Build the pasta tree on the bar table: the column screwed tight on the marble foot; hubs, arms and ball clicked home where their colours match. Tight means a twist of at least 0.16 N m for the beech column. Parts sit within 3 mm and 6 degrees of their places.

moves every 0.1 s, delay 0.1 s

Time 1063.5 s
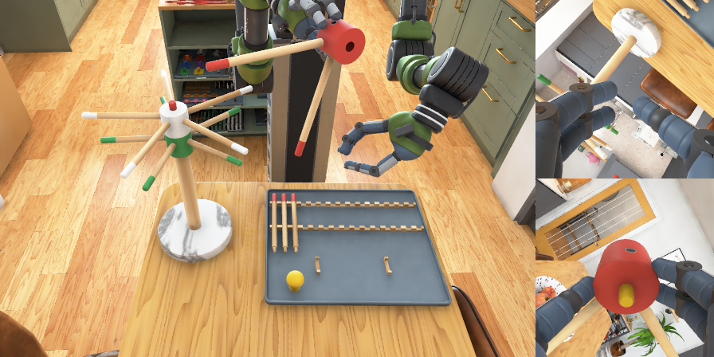C544 R525568397539493408468406493042t500470645i512529646m488530646e491633484 L540634403420558513526554420013t500515646i512485647m488485646e590626488

R500499502483503539500 L469570523528470472500
R501499503485503537500 L468570523524468472500
R501500503488503530500 L468570524518467470500
R501500502491502522500 L468569524514467469500
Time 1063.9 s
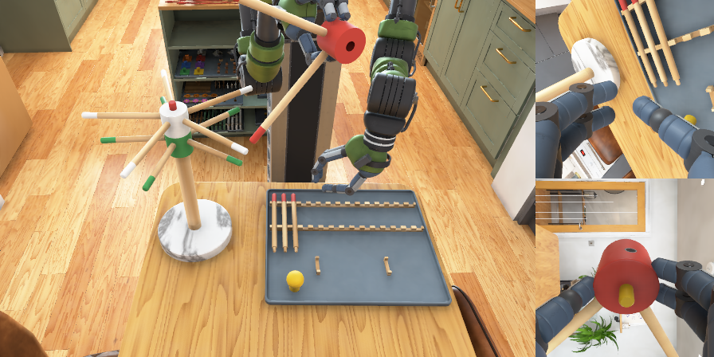C544 R525568397539493408511401512042t500470645i512529646m488530646e496633484 L530658410437577511567561456013t500515646i512485647m488485646e579627491

L470566524509469468500
R500499501497501506500 L472561522505473469500
L479549519502479475500
L486534515500486482500
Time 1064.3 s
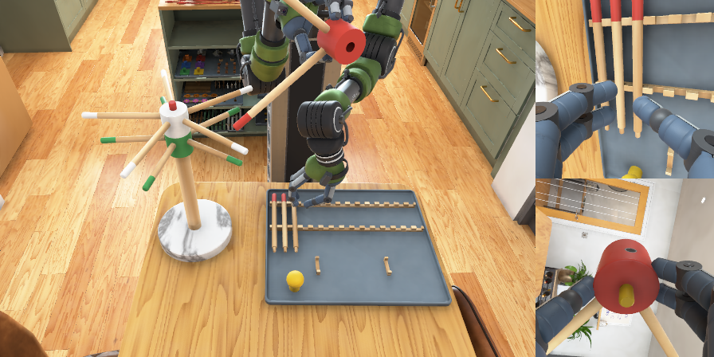C544 R525568397539494408526405518042t500470645i512529646m488530646e498633486 L520681417465594503593535490013t500515646i512485647m488485646e567625493

L493519510500492489500
hold
hold
L501499502
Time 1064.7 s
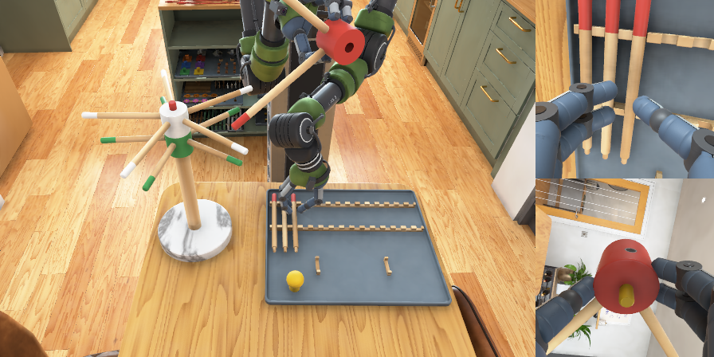C544 R524568397539494408526405518042t500470645i512529646m488530646e498633486 L518688420478598500598522499013t500515646i512485647m488485646e560621492

hold
hold
L501506501
L501513500500500501500
L502520500
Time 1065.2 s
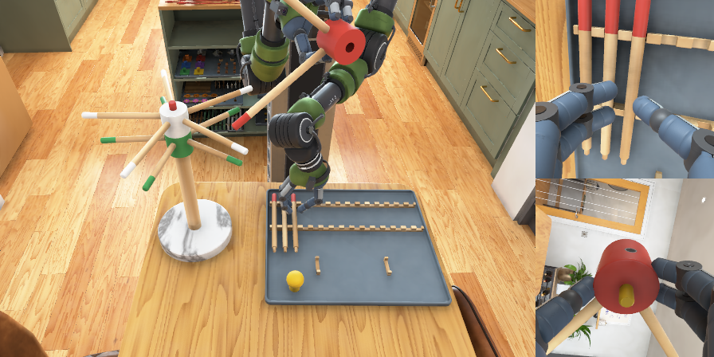C544 R524568397539494408526405518042t500470645i512529646m488530646e498633486 L518688420478598500598522499013t500515646i512485647m488485646e560621492

L502522501
L502520501
L501515502t500495500i500505500m500504500
L501510501t500494500
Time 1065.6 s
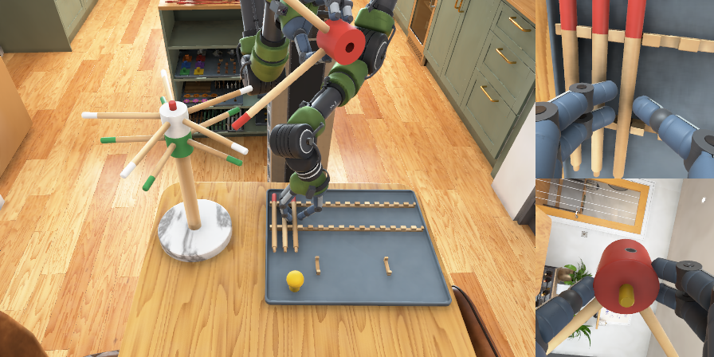C544 R524568397539494408526405518042t500470645i512529646m488530646e498633486 L518695419477597501597523499013t500515646i512485647m488485646e560620491

L500508502t500499500i500501500m500504501
Lt500490495i500509496m500508497
L500506502t500480489i500518491m500517492
L500503502500500500500t500472482i500525487m500523487
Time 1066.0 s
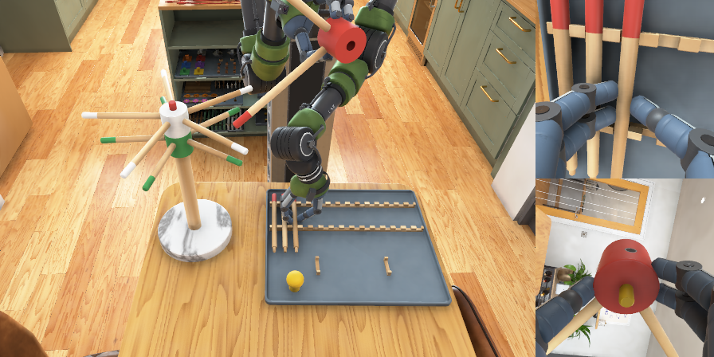C544 R525568398539493408526405518042t500470645i512529646m488530646e498633486 L518696419477597500597523499007t500512645i512487647m488488647e560619490

L500497502t500473484i500524488
L500486501500500501500
L501472500501501503500t500474485
L504455495503505510500
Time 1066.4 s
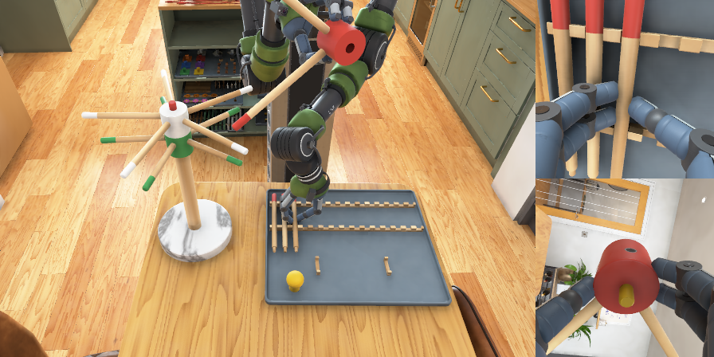C544 R525568397539494408526405518042t500470645i512529646m488530646e498633486 L518696419477597500597523499005t500510644i512488646m488488646e560620491

L508444490505510519500
L512434482504518531500
R502499502 L517429477501525540500
L520426474493531544500
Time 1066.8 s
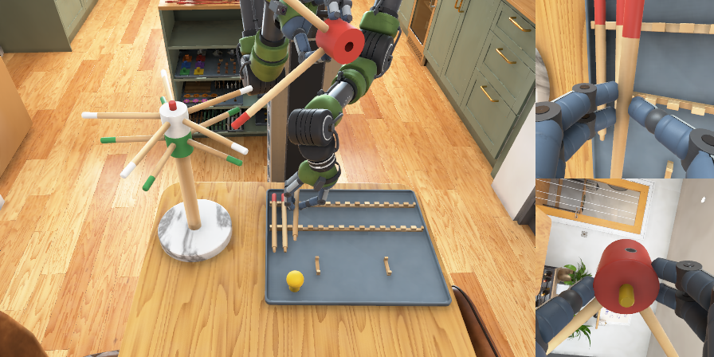C544 R524568398539493408526405518042t500470645i512529646m488530646e498633486 L519679416460591507591540492005t500510644i512488646m488488646e566622490

L521424475484533544500
L521423477475532542500
L521423479467530539500
L521423481461527536500
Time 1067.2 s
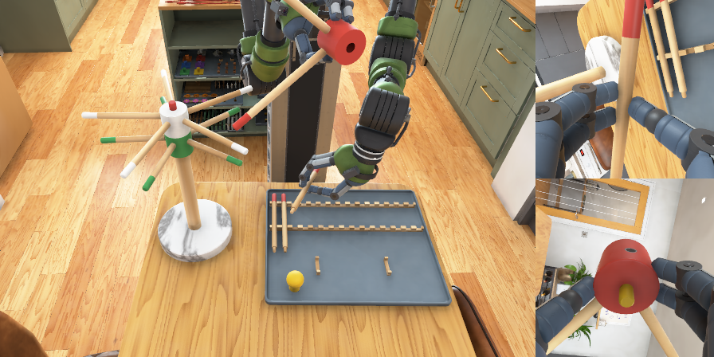C544 R525568397539494408526405518042t500470645i512529646m488530646e498633486 L524654408426564519553573457005t500510644i512488646m488488646e579624487

L520423482456523534500
L521423482453518531500
L521423482452513529500
L518428485456508524500
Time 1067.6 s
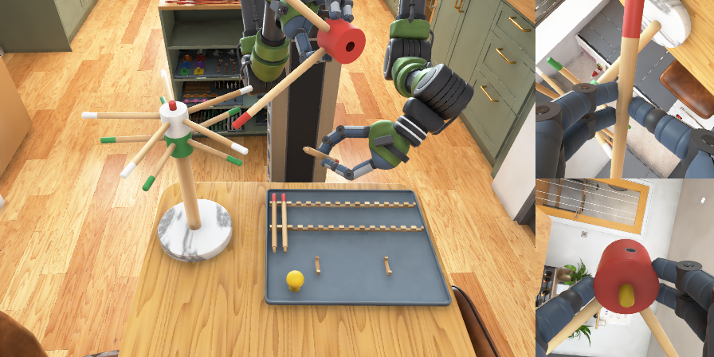C544 R525568398539493408526405518042t500470645i512529646m488530646e498633486 L531628401410540519507555417005t500510644i512488646m488488646e588625487

L514435488463504519500
L508452493475501513500
L503468496486500508500
L500483499t500475486m500523488
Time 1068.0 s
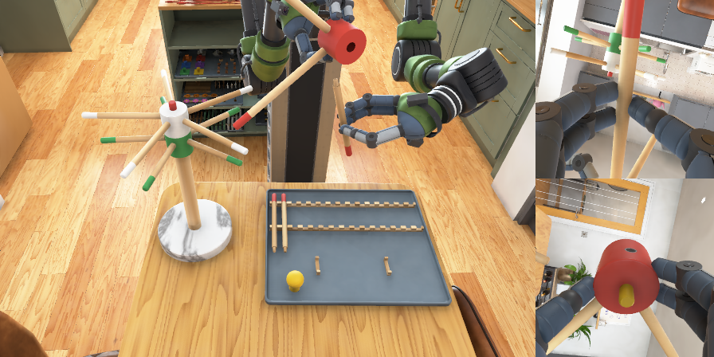C544 R525568397539494408526405518042t500470645i512529646m488530646e498633486 L536606396404525511492513401005t500510644i512488646m488488646e593625487

hold
hold
hold
hold
